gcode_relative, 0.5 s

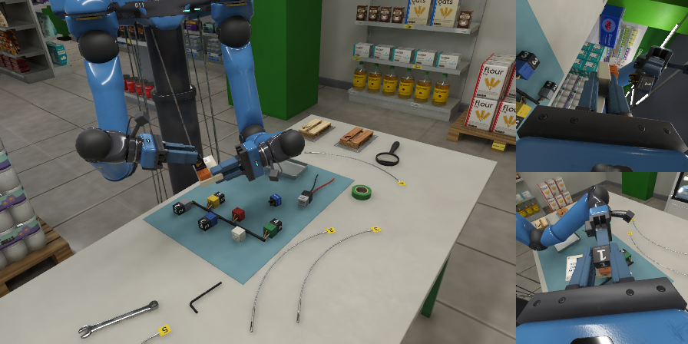R 513 -37 262, -2 95 -33, 100 2 0, 27. L 511 23 186, 2 -98 -21, 0 -21 98, 17. Base. Camera 1331 -122 693, -81 26 -52, 33 94 -4

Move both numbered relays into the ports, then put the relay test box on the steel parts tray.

T1 G91 G1 X0.0 Y8.0 Z-14.3 A0.0 B0.0 C0.0 S0.0
T2 G91 G1 X0.1 Y-0.1 Z-0.1 A0.0 B-0.2 C0.0 S0.0
